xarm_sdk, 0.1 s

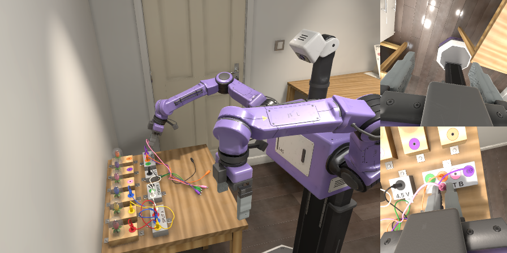R 571 -532 131, 43 -7 -90, -18 -98 -1, 10. L 530 249 382, 0 0 -100, 0 -100 0, 94. Base. Camera 798 718 882, -30 -83 -47, -93 36 -6
right.set_servo_cartesian([571.3, -532.0, 131.4, -179.2, -25.6, -11.0])
right.set_gripper_position(93)
left.set_servo_cartesian([530.5, 249.1, 381.7, 180.0, -0.1, -0.1])
left.set_gripper_position(850)
base.move(0.0, 0.0, 0.0)

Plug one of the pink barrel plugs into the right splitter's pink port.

right.set_servo_cartesian([597.7, -562.3, 97.3, -179.7, -33.4, -9.3])
right.set_gripper_position(2)
left.set_servo_cartesian([530.8, 249.0, 381.6, 180.0, -0.1, -0.1])
